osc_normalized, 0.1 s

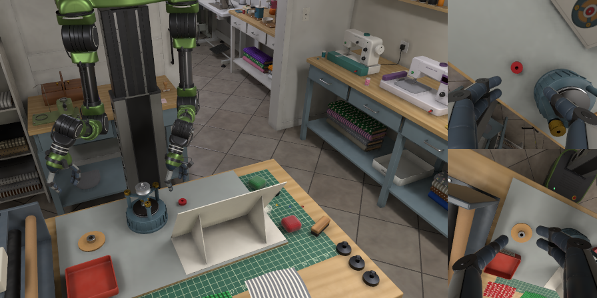R 451 -410 1085, -1 0 -100, -47 88 1, 45, tips 0 -32 145, 12 30 146, -12 30 146. L 488 8 985, 0 1 -100, 60 -80 0, 68, tips 0 43 145, 12 -42 147, -12 -42 146. Base. Camera 1696 -336 1971, -76 35 -55, 42 91 0

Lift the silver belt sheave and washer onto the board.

[0.000, 0.000, 0.000, 0.000, 0.000, 0.000, 0.28, 0.000, 0.000, 0.000, 0.000, 0.000, 0.000, 0.000, 0.000, 0.000, 0.015, -0.091, 0.111, 0.002, 0.002, -0.019, -0.09, 0.000, 0.000, 0.000, 0.000, 0.000, 0.000, 0.000, 0.000, 0.000, 0.000, 0.000, 0.000]
